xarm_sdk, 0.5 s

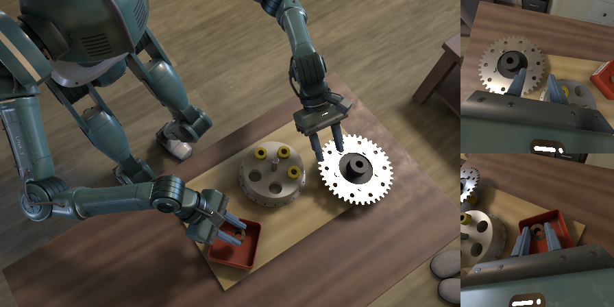R 631 -125 86, 64 30 -71, 42 -91 -1, 30. L 659 160 130, 64 -22 -73, -33 -94 -1, 43. Base. Camera 780 -288 1048, -29 28 -92, 72 70 -1
right.set_servo_cartesian([630.5, -124.6, 85.6, -179.2, -44.8, 24.5])
right.set_gripper_position(229)
left.set_servo_cartesian([659.2, 159.9, 130.4, -179.5, -42.7, -19.5])
left.set_gripper_position(336)
base.move(0.0, 0.0, 0.0)

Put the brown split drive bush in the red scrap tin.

right.set_servo_cartesian([630.8, -134.2, 48.6, -179.4, -44.8, 23.8])
right.set_gripper_position(4)
left.set_servo_cartesian([686.8, 216.6, 112.6, -179.7, -42.6, -10.2])
left.set_gripper_position(463)
